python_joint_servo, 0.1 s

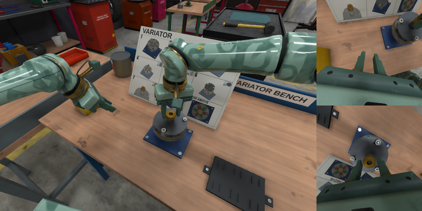R joints 106 1 -107 81 -101 90 -156, 445 49 146, -1 1 -100, -43 90 1, 42. L joints 48 74 -44 130 99 -81 -146, 420 270 158, 39 -32 -86, -64 -77 -1, 24. Torso joints 414. Base. Camera 121 19 518, 68 16 -72, 23 -97 0
right.servo_j([1.851, 0.020, -1.867, 1.412, -1.757, 1.566, -2.720])
right.gripper.move(0.042)
left.servo_j([0.836, 1.295, -0.761, 2.261, 1.736, -1.414, -2.556])
left.gripper.move(0.024)
torso.move(0.414)
base.move(0.000, 0.000, 0.000)

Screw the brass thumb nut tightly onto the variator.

right.servo_j([1.847, 0.021, -1.864, 1.409, -1.760, 1.572, -2.626])
left.gripper.move(0.025)
